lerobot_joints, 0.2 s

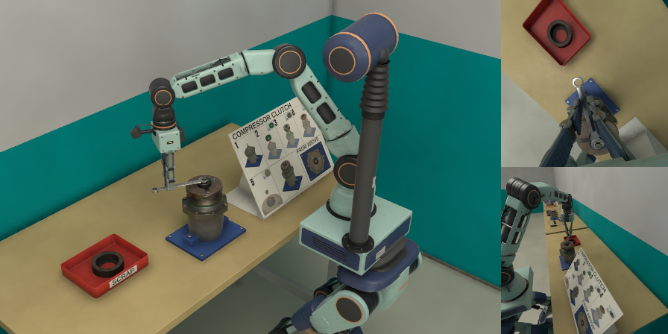R joints -17 32 35 80 -17 75 -9, 431 356 227, -3 1 -100, 88 -47 -3, 12. Torso joints 309. Base. Camera -789 1428 1259, 55 -65 -52, -76 -65 1
{"j1.pos": -17.1, "j2.pos": 32.0, "j3.pos": 35.5, "j4.pos": 80.2, "j5.pos": -16.8, "j6.pos": 74.6, "j7.pos": -9.0, "grip.pos": 9, "t1.pos": 308.7, "forward.pos": 0.0, "left.pos": 0.0, "turn_left.pos": 0.0}

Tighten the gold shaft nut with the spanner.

{"j1.pos": -17.0, "j2.pos": 31.9, "j3.pos": 32.6, "j4.pos": 79.4, "j5.pos": -16.9, "j6.pos": 74.3, "j7.pos": -2.3, "grip.pos": 0, "t1.pos": 308.7, "forward.pos": 0.1, "left.pos": 0.0, "turn_left.pos": 0.0}
